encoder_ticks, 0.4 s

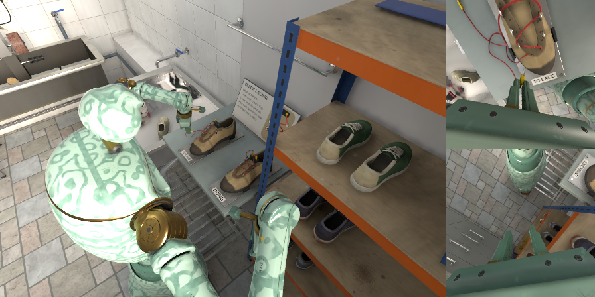R joints 124 96 -91 132 -126 151 -155, 235 -423 289, -12 12 -99, 71 71 -1, 34. L joints 75 60 -79 118 108 -109 -125, 407 261 121, 6 10 -99, -60 -79 -12, 7. Torso joints 337. Base. Camera 29 -574 974, 39 54 -74, 80 -60 -2
3461,3140,1017,3552,609,3768,290,34,2906,2735,1147,3390,3275,803,625,7,337,0,0,2048

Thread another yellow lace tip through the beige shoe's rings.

3462,3139,1015,3551,615,3763,292,34,2880,2628,1130,3385,3113,740,435,0,337,0,0,2048
